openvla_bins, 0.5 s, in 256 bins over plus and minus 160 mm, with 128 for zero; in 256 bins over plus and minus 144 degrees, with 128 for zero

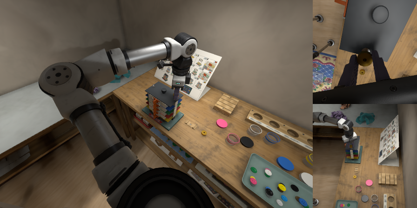R 94 -46 568, -1 68 73, 21 -72 66, 27. Base. Head 10 47. Camera 594, 0 -68 -73

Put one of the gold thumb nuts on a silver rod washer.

128 130 132 128 128 128 1 128 128 128 128 128
